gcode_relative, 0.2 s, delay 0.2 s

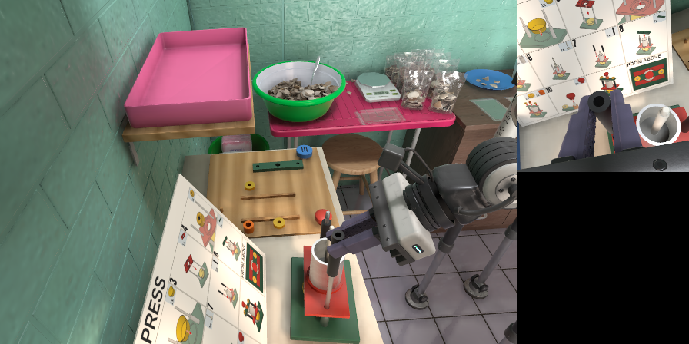R 755 163 267, 74 -25 -63, -32 -95 0, 16. Base. Camera 919 444 678, -15 -74 -65, -97 23 -5

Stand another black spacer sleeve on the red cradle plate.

G91 G1 X1.4 Y0.3 Z-1.0 A0.0 B0.0 C0.0 S8.4
